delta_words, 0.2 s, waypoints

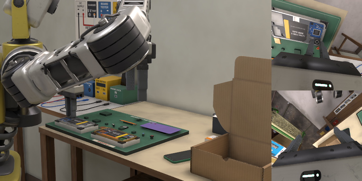R 1 233 1062, 0 100 0, -23 0 97, 110. L -256 474 1731, 0 100 0, -71 0 70, 19. Base. Camera 521, 0 21 98, 100 0 0

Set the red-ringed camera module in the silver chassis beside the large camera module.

L up 2 open 10 B500500500
